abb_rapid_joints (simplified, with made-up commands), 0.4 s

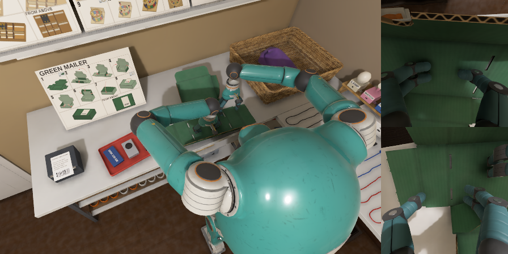R joints 72 39 -64 85 80 -91 -31, 464 -116 45, -15 1 -99, 3 100 1, 74, tips 0 -46 146, 12 46 147, -12 45 146. L joints 79 35 -85 102 62 -73 -3, 421 31 4, 16 -5 -99, 2 100 -4, 45, tips 0 32 129, 12 -31 130, -12 -31 130. Torso joints 476. Base. Camera -119 346 936, 52 -22 -83, -37 -93 2
T_ROB_R: MoveAbsJ [72.0,39.2,-63.8,84.7,79.8,-91.1,-31.1], v10, fine, tool0;
T_ROB_R: g_MoveTo 74.3;
T_ROB_R: Set_thumb [0.0,-46.0,145.6];
T_ROB_R: Set_index [11.5,45.5,146.7];
T_ROB_R: Set_middle [-11.5,45.4,146.4];
T_ROB_L: MoveAbsJ [78.7,35.3,-84.7,102.3,62.1,-72.7,-3.0], v10, fine, tool0;
T_ROB_L: g_MoveTo 45.5;
T_ROB_L: Set_thumb [0.0,31.6,129.2];
T_ROB_L: Set_index [11.5,-31.0,130.1];
T_ROB_L: Set_middle [-11.5,-31.0,130.2];
Set_torso [476.1];
Set_base [0.0,0.0,0.0];

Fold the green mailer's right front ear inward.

T_ROB_R: MoveAbsJ [71.8,52.5,-60.0,107.9,82.3,-93.8,-20.5], v300, fine, tool0;
T_ROB_R: g_MoveTo 75.0;
T_ROB_R: Set_thumb [0.0,-46.2,145.6];
T_ROB_R: Set_index [11.5,45.9,147.0];
T_ROB_R: Set_middle [-11.5,45.3,147.4];
T_ROB_L: MoveAbsJ [77.8,35.0,-85.6,101.4,60.8,-71.8,-3.1], v30, fine, tool0;
T_ROB_L: g_MoveTo 46.8;
T_ROB_L: Set_thumb [0.0,32.5,132.5];
T_ROB_L: Set_index [11.5,-30.4,133.4];
T_ROB_L: Set_middle [-11.5,-31.2,130.2];
Set_torso [475.1];
Set_base [0.0,-0.1,0.0];
